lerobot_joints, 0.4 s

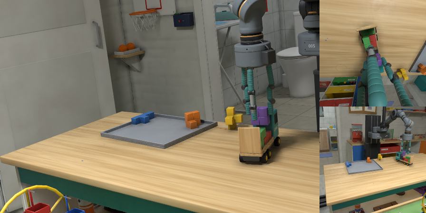R joints -13 10 51 74 -18 65 -61, 669 56 126, 0 0 -100, 72 -69 0, 57. Torso joints 774. Base. Camera 1923 867 533, -70 -67 -23, -66 74 -12
{"j1.pos": -13.0, "j2.pos": 10.2, "j3.pos": 50.8, "j4.pos": 73.7, "j5.pos": -18.0, "j6.pos": 65.1, "j7.pos": -61.1, "grip.pos": 45, "t1.pos": 773.6, "forward.pos": 0.0, "left.pos": 0.0, "turn_left.pos": 0.0}

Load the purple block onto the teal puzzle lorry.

{"j1.pos": -13.3, "j2.pos": 10.9, "j3.pos": 52.0, "j4.pos": 75.3, "j5.pos": -16.7, "j6.pos": 61.4, "j7.pos": -59.9, "grip.pos": 37, "t1.pos": 773.6, "forward.pos": 0.0, "left.pos": 0.0, "turn_left.pos": 0.0}
